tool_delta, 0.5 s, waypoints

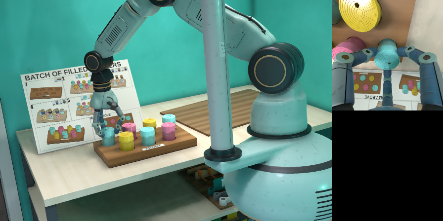R -232 520 1324, 1 100 1, -100 1 1, 44, tips 0 -31 146, 25 14 146, -26 15 146. Base. Camera 602, -2 33 95, 100 5 0

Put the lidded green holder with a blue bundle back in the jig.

R500500492501500500509t500495500i505503500m495502500 B500500500
